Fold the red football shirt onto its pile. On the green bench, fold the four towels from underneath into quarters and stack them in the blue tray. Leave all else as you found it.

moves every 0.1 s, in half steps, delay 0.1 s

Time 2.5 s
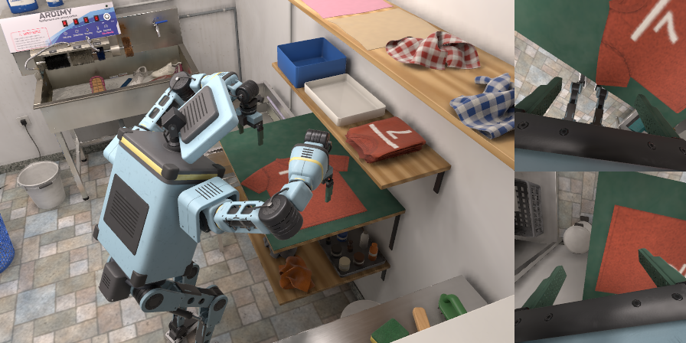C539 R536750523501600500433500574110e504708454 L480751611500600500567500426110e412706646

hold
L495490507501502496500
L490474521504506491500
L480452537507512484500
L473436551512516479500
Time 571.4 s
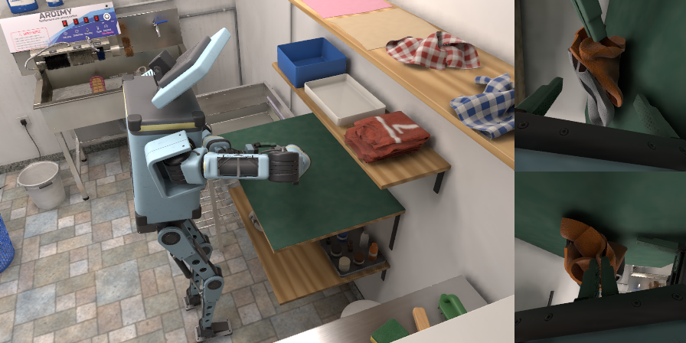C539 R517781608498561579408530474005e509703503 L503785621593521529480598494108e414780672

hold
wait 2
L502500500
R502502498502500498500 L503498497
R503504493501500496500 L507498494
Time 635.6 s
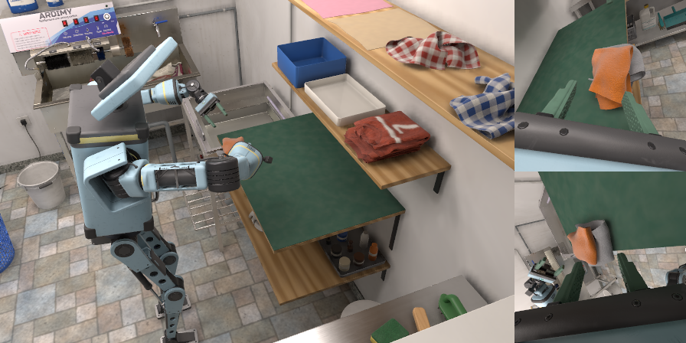C539 R473769596491567574508574434051e464696489 L442769675557546432425564480069e335748697

L510502510518526482500
L510502510518528482500
L508504510519528483500
L508504510521526483500
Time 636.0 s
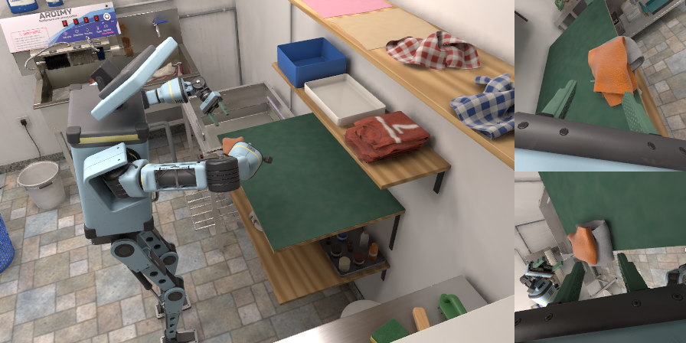C539 R473769596491567574508574434051e464696489 L444770677549549427434575505069e343750697

L510504508520526481500
L510506506516528480500
L510508506512530481500
L510510506512530481500
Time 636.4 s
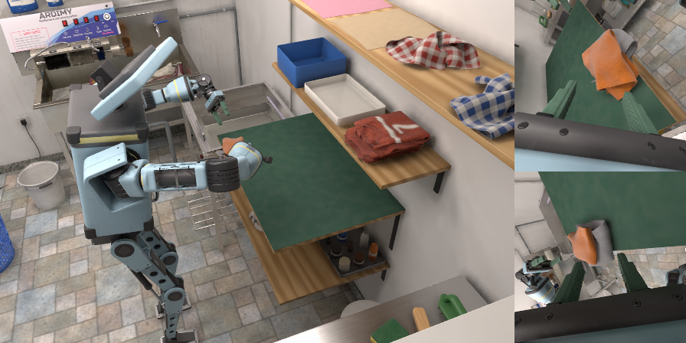C539 R473769596491567574508574434051e464696489 L446771679541552425448581528069e351750696

L511510504512530479500
L509512504512530479500
L509512504510530481500
L509510504509524484500
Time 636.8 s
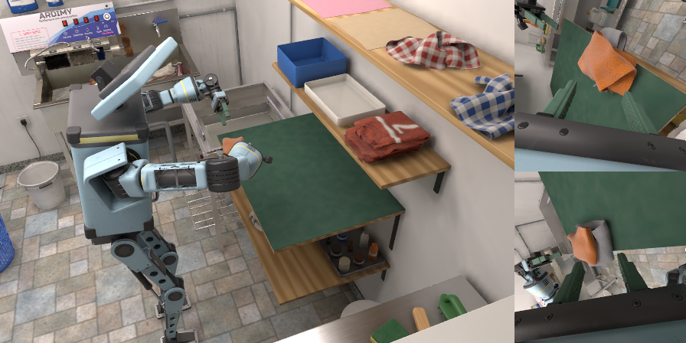C539 R473769596491567574508574434051e464696489 L448773680531553421470584545069e360751694

L506506501506516488500
L502504502503508495500
L500502500
hold
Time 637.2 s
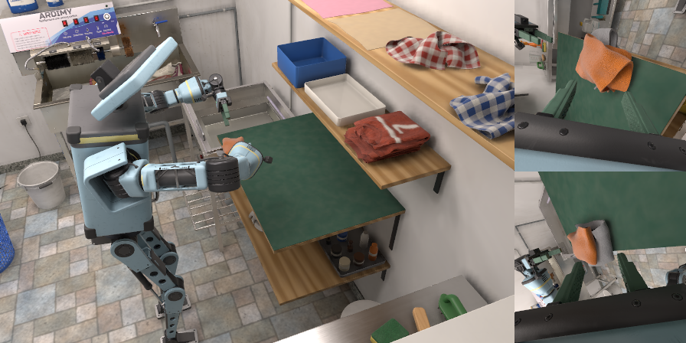C539 R473769596491567574508574434051e464696489 L449775680525554420483584552069e365751693

hold
L495498497500494498503
L490498492500486498507e461514501
L484496485498478498500
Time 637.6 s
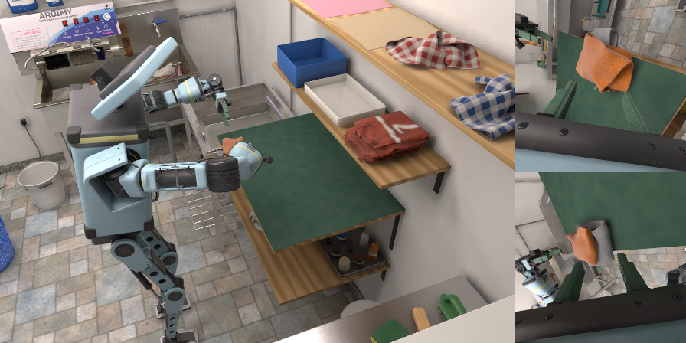C539 R473769596491567574508574434051e464696489 L449774680528554421482584551075e364751694

L482494482495470497505
L477494481495468497500
L477492481495468497504
L479492480495468497500
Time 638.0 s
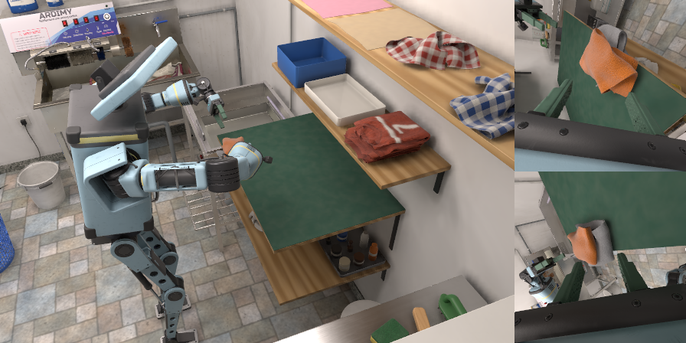C539 R473769596491567574508574434051e464696488 L445773676545552427473586544085e349754694

L479494480495468497504
L479496480495470495500
L481498480495470495505
L484504475495468497500
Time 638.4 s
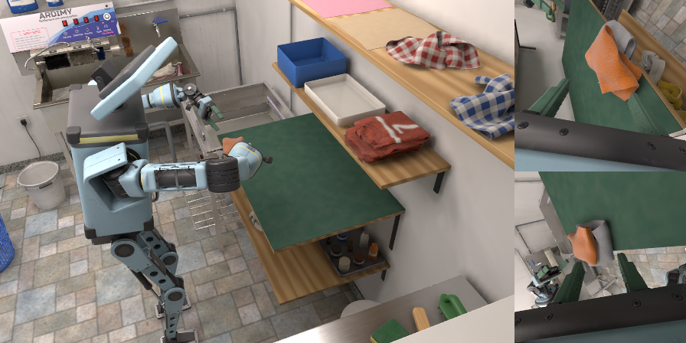C539 R473769596491567574508574434051e464696488 L440772672563548439466588534094e332753694

L486510472497468495504
L489514470497468495500
L491516467497468495505e455512473
L491516467496470493500e460520468
